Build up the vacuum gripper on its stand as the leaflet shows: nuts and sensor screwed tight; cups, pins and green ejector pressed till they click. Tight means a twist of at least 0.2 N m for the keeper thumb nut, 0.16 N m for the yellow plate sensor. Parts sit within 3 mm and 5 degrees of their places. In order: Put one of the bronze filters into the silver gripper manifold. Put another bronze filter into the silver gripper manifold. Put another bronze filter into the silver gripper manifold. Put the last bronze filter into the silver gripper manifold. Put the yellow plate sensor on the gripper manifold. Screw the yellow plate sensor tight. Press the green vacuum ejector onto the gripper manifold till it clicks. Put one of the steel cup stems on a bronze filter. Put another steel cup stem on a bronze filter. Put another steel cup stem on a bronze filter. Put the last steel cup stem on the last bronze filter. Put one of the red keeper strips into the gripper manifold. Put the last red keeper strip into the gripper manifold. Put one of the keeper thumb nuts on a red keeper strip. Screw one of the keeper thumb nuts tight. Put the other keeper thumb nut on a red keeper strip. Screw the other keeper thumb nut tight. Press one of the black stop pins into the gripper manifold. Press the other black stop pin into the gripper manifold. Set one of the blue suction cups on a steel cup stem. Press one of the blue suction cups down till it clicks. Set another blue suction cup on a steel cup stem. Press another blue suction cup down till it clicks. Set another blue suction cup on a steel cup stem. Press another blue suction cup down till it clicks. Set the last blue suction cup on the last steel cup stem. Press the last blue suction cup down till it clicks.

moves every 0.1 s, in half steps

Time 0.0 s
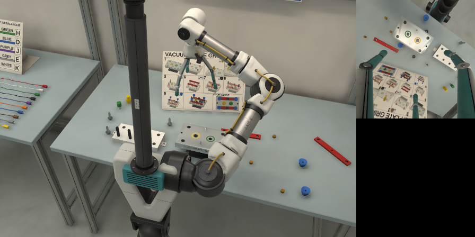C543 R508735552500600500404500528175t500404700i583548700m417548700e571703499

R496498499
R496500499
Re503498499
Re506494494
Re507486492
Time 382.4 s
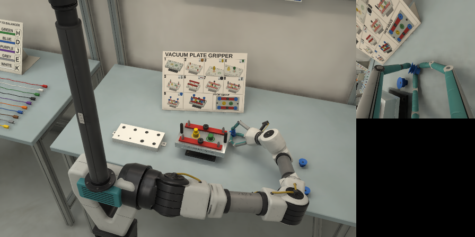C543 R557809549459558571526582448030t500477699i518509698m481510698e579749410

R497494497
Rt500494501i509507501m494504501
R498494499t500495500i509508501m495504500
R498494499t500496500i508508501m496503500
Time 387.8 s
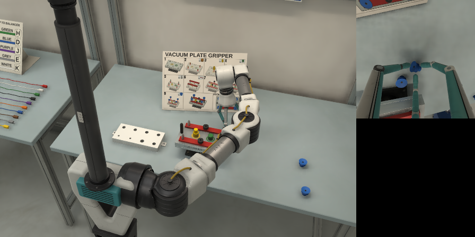C543 R553805552515597483564478426033t500477699i520511699m480511699e551727475

R502524492
hold
hold
hold
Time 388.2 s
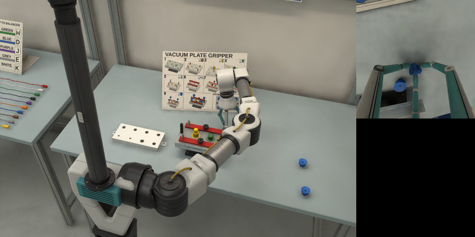C543 R554809552515597483564478426033t500477699i520511699m480511699e551728475

hold
Rt500504500i497498500m503498500
Rt500504499i495497499m505498499
Rt500501500i499499500m501500500
Rt500501500i498499500m501499500
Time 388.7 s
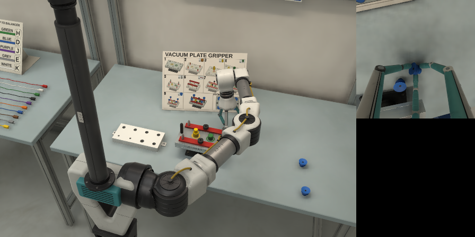C543 R554809552515597483564478426026t500480699i517509699m483510699e551728475

Rt500505499i493496498m506496499
Rt500504500i496498500m503498500
Rt500499500i501500500m499500500
Rt500503499i496497499m504497499
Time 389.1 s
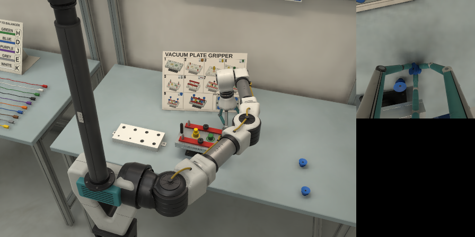C543 R554809552515597483564478426023t500481699i515509699m484509699e551728475

Rt500508497i490494496m510494496
Rt500511497i487493496m512493496
Ri489494496
hold
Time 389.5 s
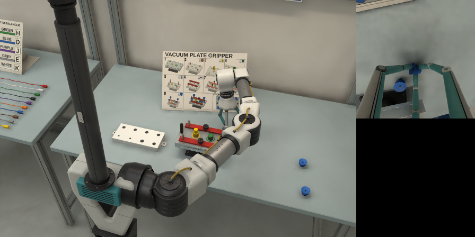C543 R554809552515597483564478426019t500483698i513508698m486509698e551728475

Ri490493496m511493496
Rt500508498
hold
hold
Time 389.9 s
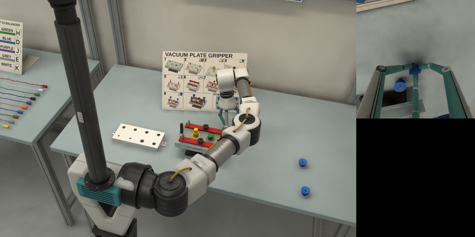C543 R554809552515597483564478426019t500483699i513507698m486508698e551728475

R496496499
R496494499
R496492499
R496488499
R496476499
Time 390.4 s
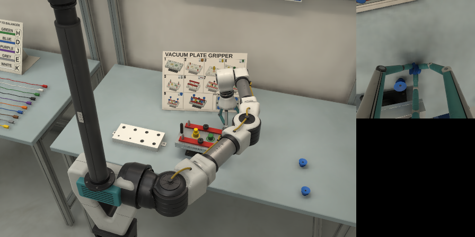C543 R553808552515597483564478426019t500483699i513507698m486508698e551728475

R499464497
R499458497m510492496
R499460497
R496470499
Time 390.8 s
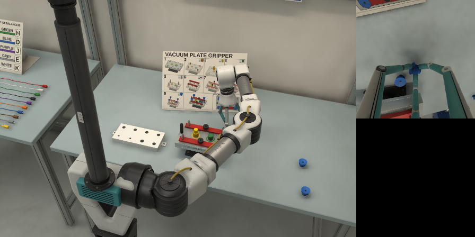C543 R554803552515598483564478426019t500483699i513507698m486508698e552725475

R496480499
hold
hold
hold
